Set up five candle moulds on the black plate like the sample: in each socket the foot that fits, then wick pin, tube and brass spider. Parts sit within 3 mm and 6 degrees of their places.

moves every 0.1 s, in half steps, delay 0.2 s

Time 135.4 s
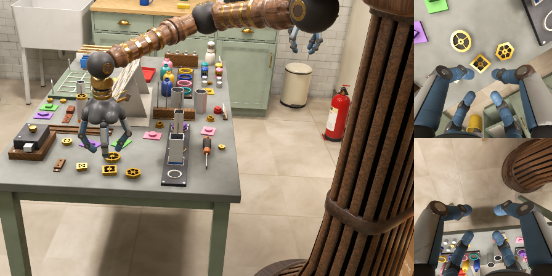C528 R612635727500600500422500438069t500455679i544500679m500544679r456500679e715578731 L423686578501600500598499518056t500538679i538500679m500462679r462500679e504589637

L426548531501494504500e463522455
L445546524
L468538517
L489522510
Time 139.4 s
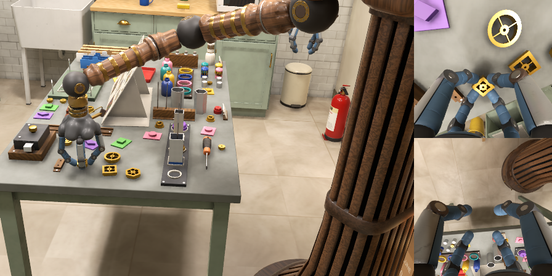C528 R611635727500600500422500438069t500455679i544500679m500544679r456500679e715578731 L407698586500600501598500522029t500525677i524500677m500476677r475500677e497594628

L561418541500506498500e554460563
L570430548500506498500e564466563
L577440551500506498500e572468562
L581450553498506498500e582472560
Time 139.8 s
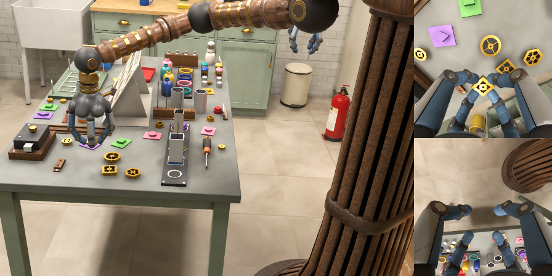C528 R612635727500600500422500438069t500455679i544500679m500544679r456500679e715578731 L418681594499600501598501519029t500525677i524500677m500476677r475500677e509584643

L583456556498506498500e583476554
L586464558500508498500e588482549
L588468558500508498500e587478543
L588472560500506498500
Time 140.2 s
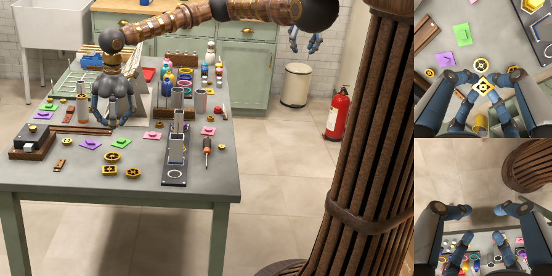C528 R612635727500600500422500438069t500455679i544500679m500544679r456500679e715578731 L437670608499600500599501513029t500525677i524500677m500476677r475500677e528578656

L588474560500506498500
L588476560500508498500e595482528
L588476560500508498500e592476522
L588480560500506498500e598480518
